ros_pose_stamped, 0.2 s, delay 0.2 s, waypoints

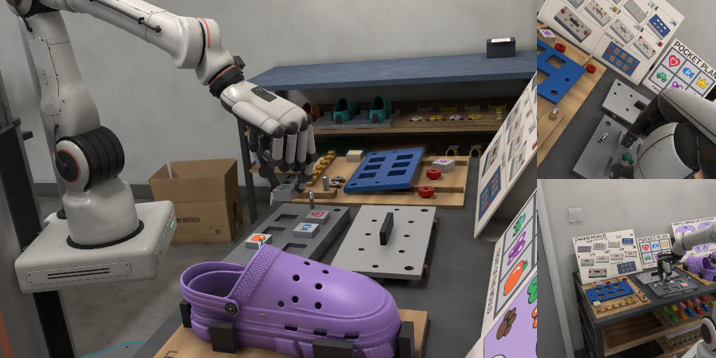R 477 -212 888, 1 1 -100, 90 -43 0, 14, tips 22 42 176, 21 91 178, 10 64 89, -14 61 79, -31 59 72. Base. Camera 481 -1199 1224, -3 95 -31, 99 0 -11
pose: {position: {x: 0.4769, y: -0.2121, z: 0.8879}, orientation: {x: -0.846, y: -0.533, z: -0.006, w: 0.003}}
gripper: {position: 0.0140}
thumb: {thumb_x: 0.0216, thumb_y: 0.0423, thumb_z: 0.1760}
index: {index_x: 0.0214, index_y: 0.0912, index_z: 0.1777}
middle: {middle_x: 0.0096, middle_y: 0.0639, middle_z: 0.0892}
ring: {ring_x: -0.0144, ring_y: 0.0610, ring_z: 0.0792}
little: {little_x: -0.0314, little_y: 0.0591, little_z: 0.0721}
base: {forward: 0.0000, left: 0.0000, turn_left: 0.000}

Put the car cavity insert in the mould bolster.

pose: {position: {x: 0.4729, y: -0.2181, z: 0.8559}, orientation: {x: -0.846, y: -0.533, z: -0.006, w: 0.002}}
gripper: {position: 0.0005}
thumb: {thumb_x: 0.0235, thumb_y: 0.0651, thumb_z: 0.1691}
index: {index_x: 0.0254, index_y: 0.0690, index_z: 0.1706}
middle: {middle_x: 0.0096, middle_y: 0.0640, middle_z: 0.0892}
ring: {ring_x: -0.0146, ring_y: 0.0614, ring_z: 0.0787}
little: {little_x: -0.0303, little_y: 0.0591, little_z: 0.0727}
base: {forward: 0.0000, left: -0.0003, turn_left: 0.000}
